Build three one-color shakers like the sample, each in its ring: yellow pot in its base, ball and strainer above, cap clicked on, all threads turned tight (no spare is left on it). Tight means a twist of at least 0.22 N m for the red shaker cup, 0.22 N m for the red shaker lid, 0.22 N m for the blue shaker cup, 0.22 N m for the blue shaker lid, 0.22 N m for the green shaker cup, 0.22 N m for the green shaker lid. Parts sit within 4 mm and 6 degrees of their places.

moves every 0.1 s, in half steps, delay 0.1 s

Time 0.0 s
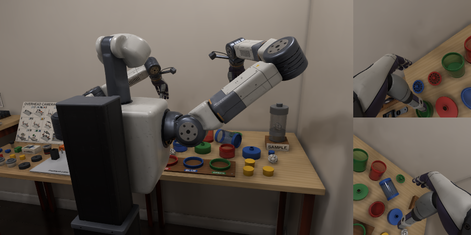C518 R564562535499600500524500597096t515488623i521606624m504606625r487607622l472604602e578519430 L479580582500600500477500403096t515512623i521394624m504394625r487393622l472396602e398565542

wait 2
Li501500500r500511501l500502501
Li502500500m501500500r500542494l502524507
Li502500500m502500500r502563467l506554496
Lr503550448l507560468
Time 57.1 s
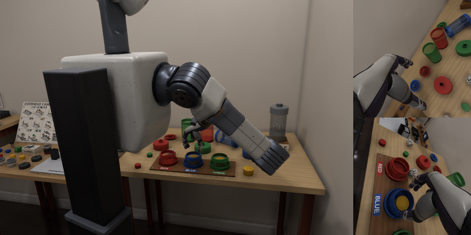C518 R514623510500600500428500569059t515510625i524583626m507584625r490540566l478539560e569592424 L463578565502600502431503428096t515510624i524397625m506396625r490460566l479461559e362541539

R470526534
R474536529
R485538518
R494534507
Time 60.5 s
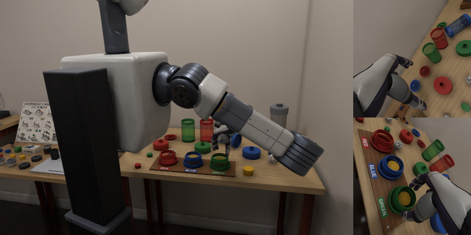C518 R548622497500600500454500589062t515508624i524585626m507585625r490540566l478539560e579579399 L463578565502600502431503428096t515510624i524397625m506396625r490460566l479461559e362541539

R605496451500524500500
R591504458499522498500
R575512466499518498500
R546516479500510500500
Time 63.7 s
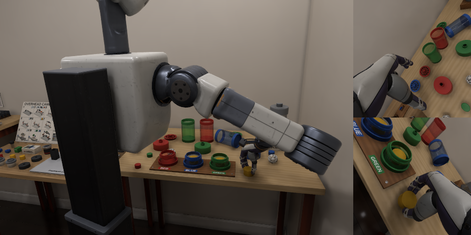C518 R573638486500600500472500596042t515516625i524573626m507573626r490540566l478539560e579569384 L463578565502600502431503428096t515510624i524397625m506396625r490460566l479461559e362541539

R500494500t501514498i499494499r500500497l501500497
R500484500t501514497i499492498m499493498r500500497
R491466503t501513498i499491499r500500497l501500497
R476450509500498500500r500500497
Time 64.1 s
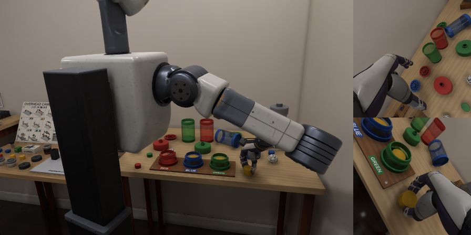C518 R573637486500600500472500596040t515519624i524573625m506573625r490540562l479539557e580568384 L463578565502600502431503428096t515510624i524397625m506396625r490460566l479461559e362541539

R453436517500494500500
R431430526500492500500t500514498r500501497l500500498
R416430531500492500500
R408430534498492501500
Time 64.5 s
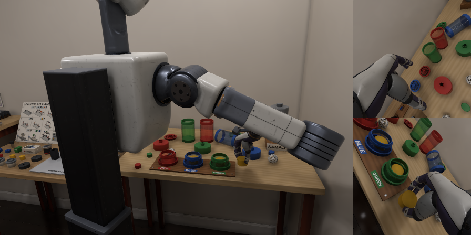C518 R564625489500600500469500595040t515518624i524572626m506572625r491540559l479539554e581567386 L463577565502600502431503428096t515510624i524397625m506396625r490460566l479461559e362541539

R404434535500492500500r499501498l500501498
R401442537500490500500
R398458535500490500500
R393474539500492500500r500502499l500501499
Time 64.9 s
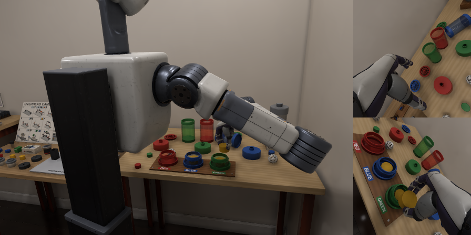C518 R545612496500600500463500593040t515518624i524572626m506572625r490541557l479540552e580575397 L463577565502600502431503428096t515510624i524397625m506396625r490460566l479461559e362541539

R389488541501492502500
R387498540501490502500
R387506540500490500500
R385516540500492500500
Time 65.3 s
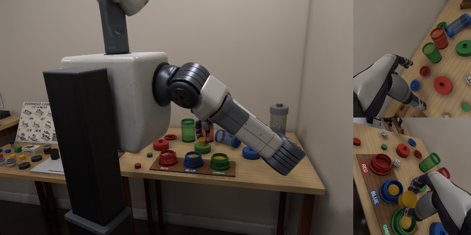C518 R523609504500600500458500591040t515518624i524572626m506572625r490543556l478541551e574588416 L463578565502600502431503428096t515510624i524397625m506396625r490460566l479461559e362541539

R387522540500492500500
R387528540500490500500
R397532538500490500500
R406538535501492502500
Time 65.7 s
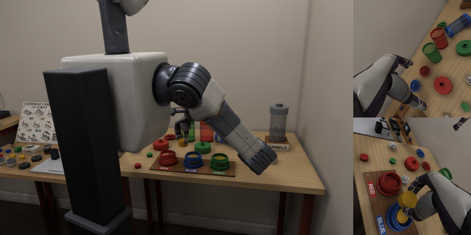C518 R500613512500600500452500588040t515518624i524572626m506572625r490543556l478541551e561597434 L463578565502600502431503428096t515510624i524397625m506396625r490460566l479461559e362541539

R428544524
R454552515501496502500
R479550508
R494538502
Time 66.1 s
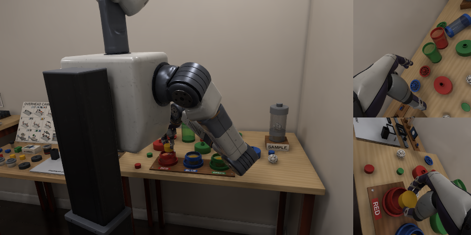C518 R485622517500600499448500586040t515518624i524572626m506572625r490543556l478541551e550603441 L463578565502600502431503428096t515510624i524397625m506396625r490460566l479461559e362541539

R499524498
hold
R500502500
hold
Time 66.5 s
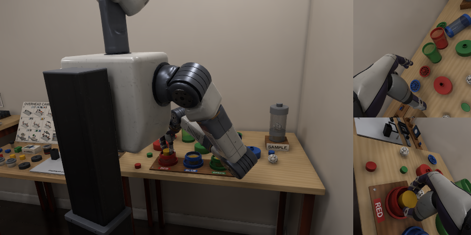C518 R484628518499600500448500585040t515518624i524572626m506572625r490543556l478541551e549604439 L463578565502600502431503428096t515510624i524397625m506396625r490460566l479461559e362541539

hold
R500498500t500507499i500496499m500497499
Rt499500500i500499500m500499500
Rt500498500i500502500m500502500
R500498500t500496500i500505500m500504500
Rt501492500i500512500m500511500r500499502l500499501
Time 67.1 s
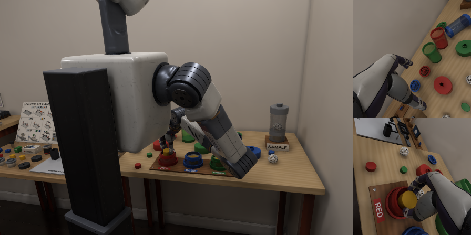C518 R484627518499600500448500585043t514516625i524573626m506573625r490543556l478541551e549604439 L463578565502600502431503428096t515510624i524397625m506396625r490460566l479461559e362541539

R500498500t501494500i500510500m500509500r500497503l500498505
R500492500t500497500i500505500r500498506l500499504
R500482500r500499504
R500476500t500501500l501500502
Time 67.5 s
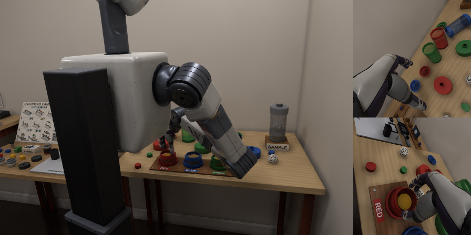C518 R484627518499600500448500585059t515509625i524584626m506583625r490540559l478540555e549604439 L463578565502600502431503428096t515510624i524397625m506396625r490460566l479461559e362541539

R500478500r500500502
R500488500
R500498500r500500502l500500502
Rr500500502
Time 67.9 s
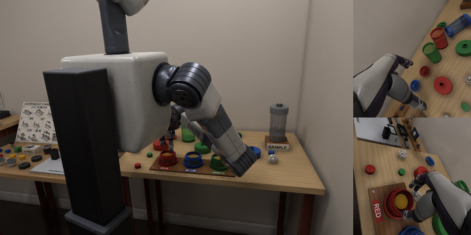C518 R484623518499600500448500585058t515510625i524584626m506583625r490540563l479540556e550603441 L463578565502600502431503428096t515510624i524397625m506396625r490460566l479461559e362541539

R500502500r500500502l500500502
Rr500500502
hold
Rl501500501
R503498508t500488500i500512500m501512500
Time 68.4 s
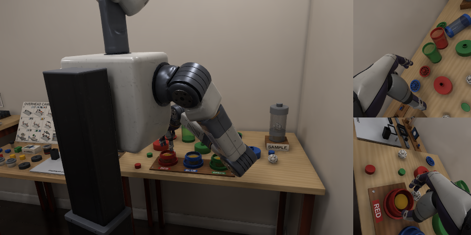C518 R484623518499600500448500585058t515510625i524584626m506583625r490540565l478539559e550603441 L463578565502600502431503428096t515510624i524397625m506396625r490460566l479461559e362541539

R510494522t500478499i500521499m501522500
R520486548t500481499
R531478578
R538472599
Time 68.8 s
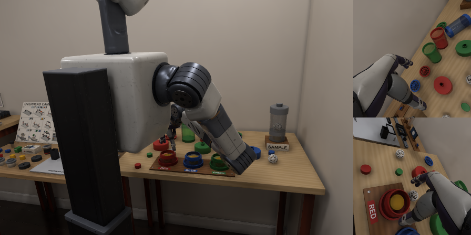C518 R486622522499600500448500585096t515491624i524603625m507603626r490540566l479539560e550602444 L463577565502600502431503428096t515510624i524397625m506396625r490460566l479461559e362541539

R544468609
R546468613501500497500
R547466617
R547466615
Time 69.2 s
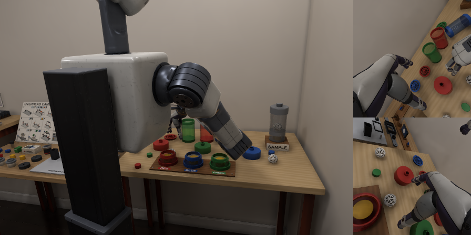C518 R494616543500600499448500585096t515489623i524605625m507605625r490540566l479539560e550594458 L463578565502600502431503428096t515510624i524397625m506396625r490460566l479461559e362541539

R546466613
R546466613
R546466613
R543472606
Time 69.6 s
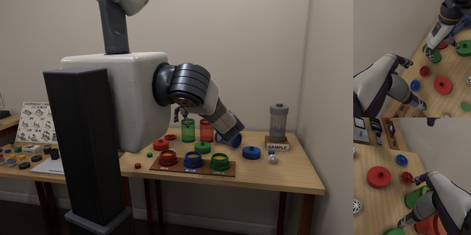C518 R504609567500600499448501585096t515489623i524605625m507605625r490540566l479539560e546582474 L463578565502600502431503428096t515510624i524397625m506396625r490460566l479461559e362541539

R538484592
R527498567e474442544
R516508539e487462524
R508510516e499482509
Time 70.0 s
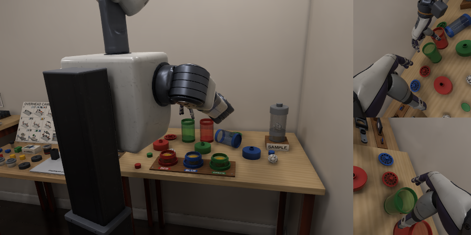C518 R511605585500600499448500585096t515489623i524605625m507605625r490540566l479539560e539568486 L463578565502600502431503428096t515510624i524397625m506396625r490460566l479461559e362541539

Re501498502
R502502499
hold
hold
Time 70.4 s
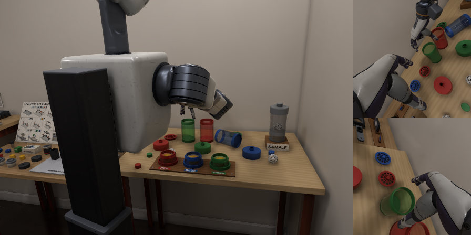C518 R512606587500600500448500585096t515489623i524605625m507605625r490540566l479539560e539566488 L463578565502600502431503428096t515510624i524397625m506396625r490460566l479461559e362541539

R500512500
R500526500e500502500
R498544501e504500499
R501552502e504496500
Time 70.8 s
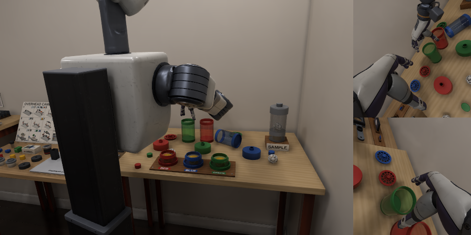C518 R512609587500600500448500585096t515489623i524605625m507605625r490540566l479539560e539567487 L463577565502600502431503428096t515510624i524397625m506396625r490460566l479461559e362541539

R501548502e502500499
R500532500
R499516498
hold
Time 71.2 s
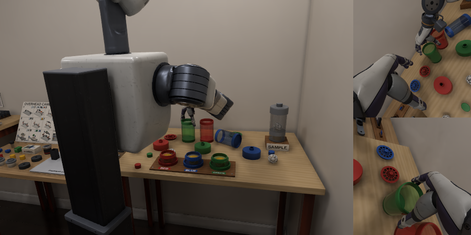C518 R512618587500600500448500585096t515489623i524605625m507605625r490540566l479539560e539567487 L463578565502600502431503428096t515510624i524397625m506396625r490460566l479461559e362541539

hold
hold
Rt500508501i500495501m500495500
hold
Rt500507501i500495500m500495500
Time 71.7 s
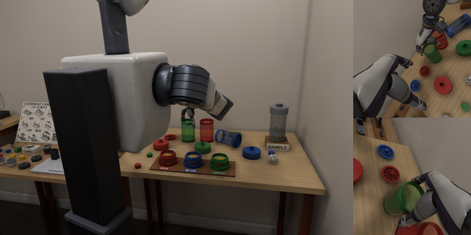C518 R512619587500600500448500585093t515493624i524601626m507603625r490540566l479539560e539567487 L463578565502600502431503428096t515510624i524397625m506396625r490460566l479461559e362541539

Rt500505500i500496500m500495500
Rt500504500i500496500m500495500
Rt500504500i500496500m500495500
Rt500505500i500496500m500495500
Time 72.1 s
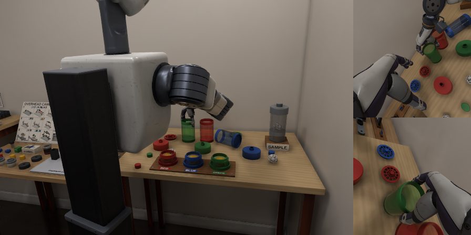C518 R512619587500600500448500585080t515501624i524595626m507596625r490540566l479539560e539567487 L463578565502600502431503428096t515510624i524397625m506396625r490460566l479461559e362541539

Ri500496500m500495500
Rt500504500i500501500m500495500
Rt500506500i500498500m500497500
Rt501518500i499492501m500493500r500500498l500500498
Rt501528498i499486501m499487499r500500497
R500494500t501530498i499486501m499485499l500500497
R500482500t501530497i499484500m500484498r500500497
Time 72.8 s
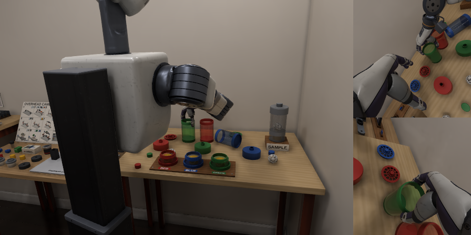C518 R512619587500600500448500585073t515505624i524593626m506593625r490540564l479539558e539567487 L463578565502600502431503428096t515510624i524397625m506396625r490460566l479461559e362541539

R503466497500496500500m500484498r500500497l501500498
R506448487500490500500i499485500r500500497l501501498
R512442468500476500500r500500497l501501498e542484487
R522444443498458501500l500500498
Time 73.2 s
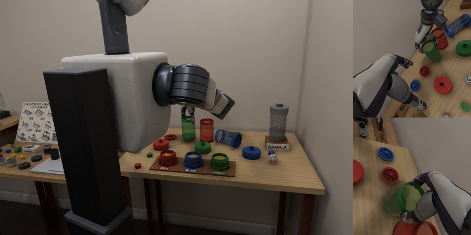C518 R512613586500600500445500584072t515505625i524592626m506592625r490540561l479540555e541566487 L463578565502600502431503428096t515510624i524397625m506396625r490460566l479461559e362541539

R530452425498444501500r500501497l500500498
R535458415498434501500
R535462410498430501500
R532466414498428501500r499501499l500501499
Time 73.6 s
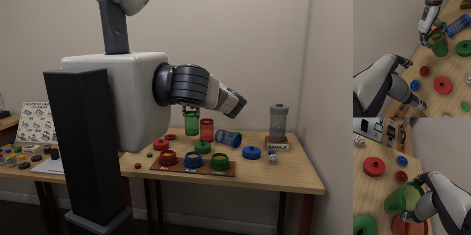C518 R518602573501600500420500560072t515505625i524592626m506592625r491541558l479540553e552564481 L463578565502600502431503428096t515510624i524397625m506396625r490460566l479461559e362541539

R529472421498428501500
R525482433498428501500
R521492447498428501500r500501499l500501499
R518496457498428501500e492472518
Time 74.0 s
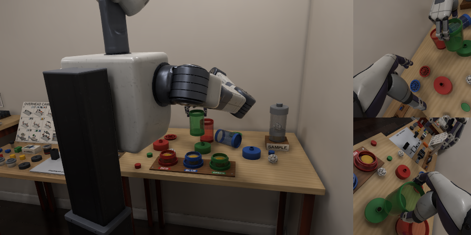C518 R524597557500600501401500515072t515505625i524592626m506592625r490542557l478541552e558562478 L463577565502600502431503428096t515510624i524397625m506396625r490460566l479461559e362541539

R515498460498428501500e495458521
R513500461497428499500e499448520
R513500461497428499500e500444517
R513500461498428501500e499446515
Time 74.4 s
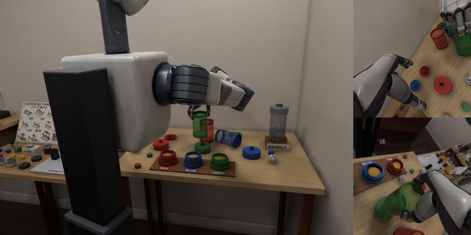C518 R527596549500600501406500466072t515505625i524592626m506592625r490542556l478542551e558555481 L463578565502600502431503428096t515510624i524397625m506396625r490460566l479461559e362541539

R516500462498428501500e500448511
R516500462498430501500e500450511
R514498463500430500500e503448508
R514498463500430500500e504448505
